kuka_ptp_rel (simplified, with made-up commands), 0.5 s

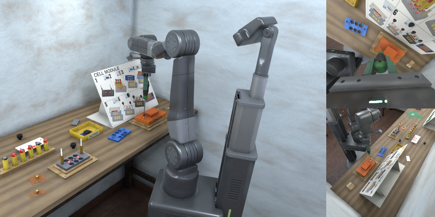R joints 47 19 76 0 85 120, 314 -371 1041, 0 0 -100, 22 -98 0, 31. Torso joints 342. Base. Camera 15 1059 1587, 12 -90 -41, -98 -17 8

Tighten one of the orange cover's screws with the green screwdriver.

PTP_REL {A1 0.14, A2 -0.14, A3 0.17, A4 -0.04, A5 -0.06, A6 -61.37}
GRIP(21.5)
